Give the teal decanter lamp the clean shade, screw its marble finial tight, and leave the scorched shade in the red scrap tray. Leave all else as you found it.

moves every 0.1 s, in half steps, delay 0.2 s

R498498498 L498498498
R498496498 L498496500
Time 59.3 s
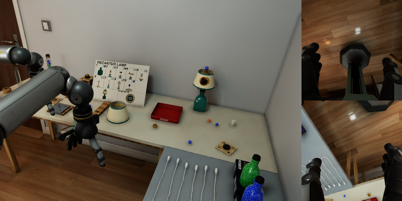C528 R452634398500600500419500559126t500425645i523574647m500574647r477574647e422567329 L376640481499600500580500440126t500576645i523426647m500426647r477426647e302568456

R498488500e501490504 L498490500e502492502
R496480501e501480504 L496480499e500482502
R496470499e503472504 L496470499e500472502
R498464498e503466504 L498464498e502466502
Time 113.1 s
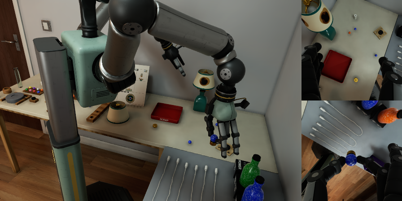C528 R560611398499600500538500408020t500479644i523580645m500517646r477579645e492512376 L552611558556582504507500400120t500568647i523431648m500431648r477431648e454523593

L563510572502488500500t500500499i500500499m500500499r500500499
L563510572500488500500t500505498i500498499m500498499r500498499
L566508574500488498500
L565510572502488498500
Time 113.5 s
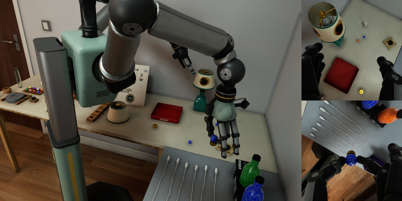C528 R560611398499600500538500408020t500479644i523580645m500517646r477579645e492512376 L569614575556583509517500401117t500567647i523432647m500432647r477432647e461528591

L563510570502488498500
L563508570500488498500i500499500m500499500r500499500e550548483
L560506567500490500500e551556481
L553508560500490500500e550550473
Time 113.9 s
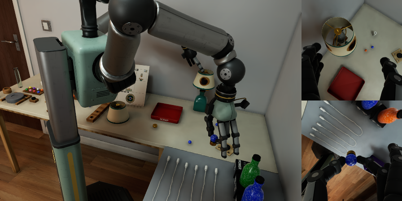C528 R560611398499600500538500408020t500479644i523580645m500517646r477579645e492512376 L582616588555582514524500403124t500572645i523430647m500430647r477430647e471537588

L541506546502492498500e540542475
L528502534502494498500e531538480
L511498518e518526489
hold
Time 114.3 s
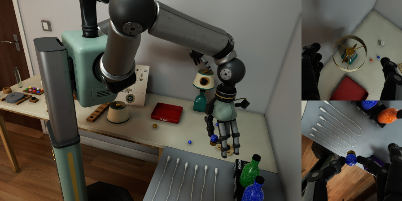C528 R561611398499600500538500408020t500479644i523580645m500517646r477579645e491512376 L594618600554582517530500405126t500572645i523429647m500429647r477429647e480546584

hold
hold
L504512501
L512528500t500498500i500501500m500501500r500501500
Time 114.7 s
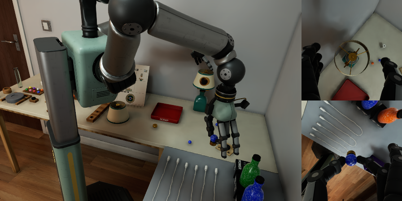C528 R560611398499600500538500408020t500479644i523580645m500517646r477579645e491512376 L595617601554582518531500405126t500572645i523429647m500429647r477429647e480547583

L512540500t500496500i500505500m500505500r500505500
L506544501t500497501i500501500m500501500r500501500
L500546502t500500499
L496546501t500499500i500501500m500501500r500501500
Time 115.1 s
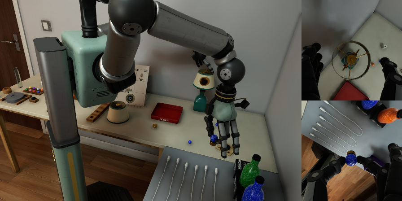C528 R561611398499600500538500408020t500479644i523580645m500517646r477579645e491512376 L598624601554582518531500405120t500570645i523432647m500432647r477432647e484553581

L494540499t500498500
L496530501t500500499i500501500m500501500r500501500
L496518501t500497500i500502500m500502500r500502500
L496508499t500494500i500505500m500505500r500505500
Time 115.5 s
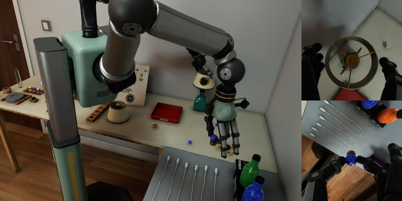C528 R560611398499600500538500408020t500479644i523580645m500517646r477579645e491512376 L598634601554582518531500405118t500569645i523433647m500433647r477433647e484557582

Lt500491500i500509500m500509500r500509500
L496498501t500492500i500511500m500511500r500507500
Lt500503500i500510500m500498500r500498500
Lt500498502i500497500m500499501r500501501
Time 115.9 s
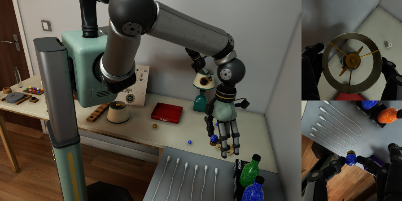C528 R560611398499600500538500408020t500479644i523580645m500517646r477579645e491512376 L598636601554582518531500405110t500565645i523439647m500437647r477436646e484558582

Lt500494502i500496500m500501501r500503501
Lt500490502i500498500m500505500r500506501
Lm500505500r500506501
L496496501t500491501i500503500m500506500r500508501
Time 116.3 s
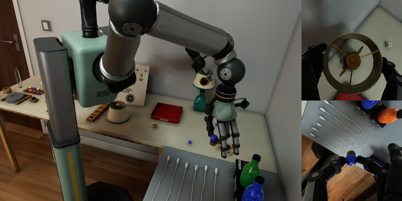C528 R560611398499600500538500408020t500479644i523580645m500517646r477579645e491512376 L598636601554582518531500405111t500566645i523441647m500437647r477435647e484558582

L496486501t500491501m500507501r500509501
L496474501
L496462501
L496452501
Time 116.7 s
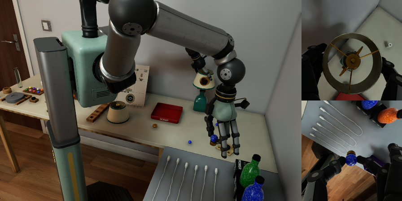C528 R561611398499600500538500408020t500479644i523580645m500517646r477579645e491512376 L598633601554582518531500405109t500564645i523443647m500438646r477436646e484557582

L496432501
Rt500515494i500501499m500479491r500499500 L496416499
L496406501
L496408499
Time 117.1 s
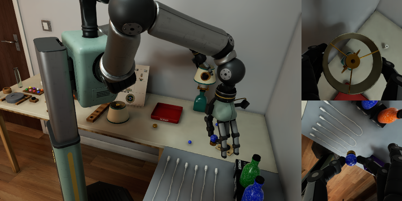C528 R560611398499600500538500408020t500479644i523580645m500517646r477579645e491512376 L598622602555582518531500405109t500564645i523443647m500438646r477436646e483550581

Ri500498500 L496428499
L496450501
L496476503
L496492501
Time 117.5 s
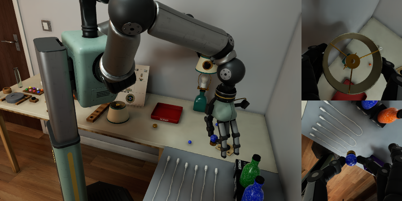C528 R560611398499600500538500408020t500479644i523579644m500517646r477577645e491512376 L598605601554582518531500405109t500564645i523443647m500438646r477436646e483543577

hold
hold
hold
hold
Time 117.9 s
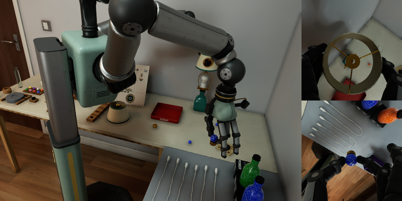C528 R560611398499600500538500408020t500479644i523578645m500517646r477577645e491512376 L598603601554582518531500405109t500564645i523443647m500438646r477436646e483543577

L494498501
hold
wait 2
L481492493
L461488487
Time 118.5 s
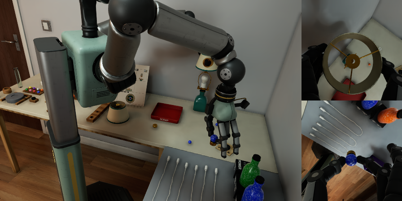C528 R560611398499600500538500408020t500479644i523578645m500517646r477577645e491512376 L598603601554582518531500405109t500564645i523443647m500438646r477436646e483542577

L435488479
L413496469
L402500462
L402502460498502500500
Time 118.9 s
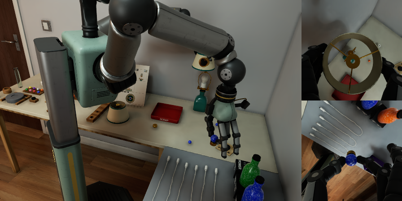C528 R560611398499600500538500408020t500479644i523578645m500517646r477577645e491512376 L583602596555582518532500405109t500564645i523443647m500438646r477436646e471535587

L401506458
L399508459500502502500
L399512459500502502500
L399516459
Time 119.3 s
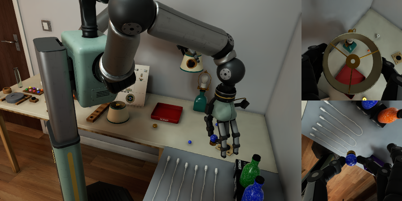C528 R560611398499600500538500408020t500479644i523578645m500517646r477577645e492512376 L565603588555582518531500405109t500564645i523443647m500438646r477436646e455530598

L404528462498502500500e450498525
L409544465e457504524
L424562471
L441578476500502502500
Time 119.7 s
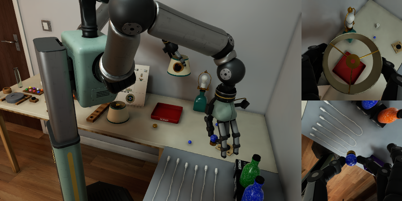C528 R560611398499600500538500408020t500479644i523578645m500517646r477577645e492512376 L544609580555582517530500404109t500564645i523443647m500438646r477436646e443529604

L465594486
L483602495
L492602499e532552511
L494592501e530546507
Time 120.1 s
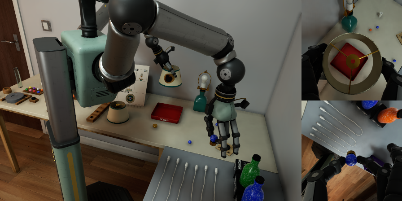C528 R560611398499600500538500408020t500479644i523578645m500517646r477577645e492512376 L536629576555582517529500404109t500564645i523443647m500438646r477436646e445538608

L494570501
L496544501
L496522501
hold
